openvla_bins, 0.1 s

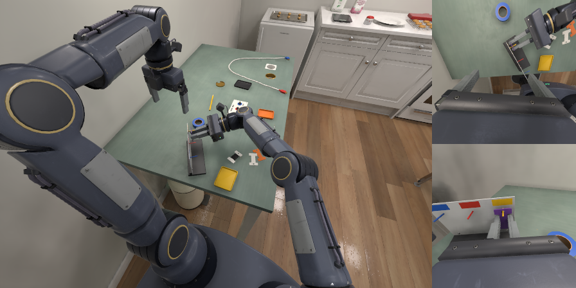R -94 -40 739, -95 29 14, -15 -77 62, 16. L -149 -132 578, 0 63 77, 88 37 -30, 110. Camera 620, 0 -63 -78

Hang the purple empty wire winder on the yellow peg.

128 128 128 128 128 128 84 128 128 128 128 128 128 255
